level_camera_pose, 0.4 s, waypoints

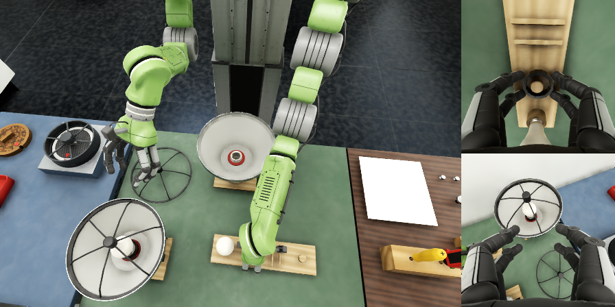R -257 550 250, -32 74 -58, -87 0 49, 57, tips 18 -37 146, 18 36 147, -18 36 147, -18 -36 147. L 54 862 107, 0 100 0, -12 0 -99, 43, tips 19 29 146, 18 -30 146, -18 -29 147, -18 29 146. Base. Camera 890, -1 88 48, 100 2 0
R436637313468574442413500549057t500500500i500500500m500500500r500500500 L514716277500600500488500401043t500500500i500500500m500500500r500500500 B500500500

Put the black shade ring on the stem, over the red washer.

R436637313468574442413500549058t500499500 L513715277500600500488500401034t500494499i500508499m500509498r500491498
